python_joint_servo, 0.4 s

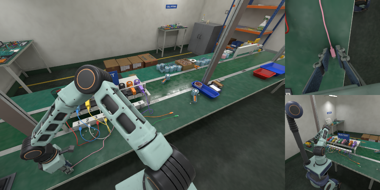R joints -17 60 51 103 -60 50 -9, 319 400 23, -1 0 -100, -96 -29 1, 23. Torso joints 324. Base. Camera -4 99 717, 67 -32 -67, -43 -90 0
arm.servo_j([-0.292, 1.039, 0.897, 1.792, -1.052, 0.881, -0.162])
arm.gripper.move(0.023)
torso.move(0.324)
base.move(0.000, 0.000, 0.000)

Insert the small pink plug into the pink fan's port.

arm.gripper.move(0.000)
